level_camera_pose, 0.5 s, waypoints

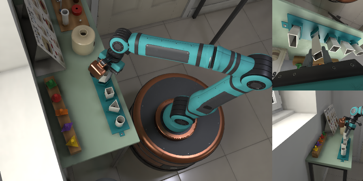R 62 1297 598, -24 92 -31, 79 0 -61, 28. Camera 1401, 15 91 38, 99 -16 0
R516824400476592469579500439028

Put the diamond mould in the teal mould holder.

R515833400477592468579498438020
